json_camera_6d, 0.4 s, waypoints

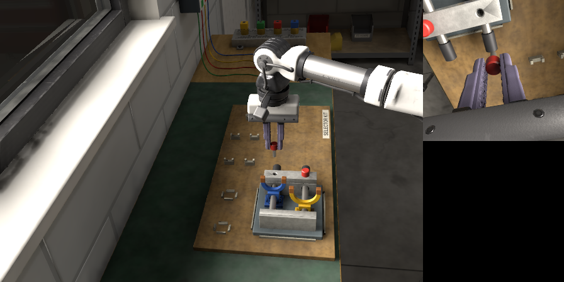R 147 6 1115, 9 82 57, -98 -3 20, 16. Camera 782, -9 -82 -57
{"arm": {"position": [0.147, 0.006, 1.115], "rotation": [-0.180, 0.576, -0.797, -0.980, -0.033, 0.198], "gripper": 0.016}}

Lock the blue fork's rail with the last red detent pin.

{"arm": {"position": [0.144, 0.040, 1.079], "rotation": [-0.181, 0.573, -0.800, -0.979, -0.031, 0.199], "gripper": 0.000}}
